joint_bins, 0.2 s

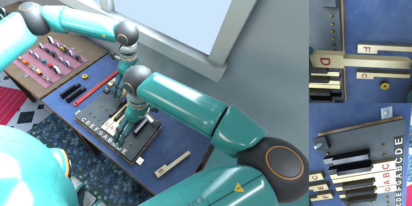R joints 123 63 -83 125 102 -81 -84, 395 -99 89, -1 1 -100, -99 14 1, 126, tips 0 -91 135, 12 90 136, -12 90 136. L joints 116 46 -74 92 -84 92 71, 521 49 88, -1 1 -100, 100 0 -1, 126, tips 0 84 140, 12 -80 143, -12 -80 143. Torso joints 378. Base. Camera 189 -275 619, 50 29 -82, 59 -81 7

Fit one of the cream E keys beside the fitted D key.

121 165 124 143 126 131 117 255 128 128 128 128 128 128 128 128 128 137 113 130 143 132 130 160 255 128 127 128 128 129 128 128 129 128 126 128 128 128
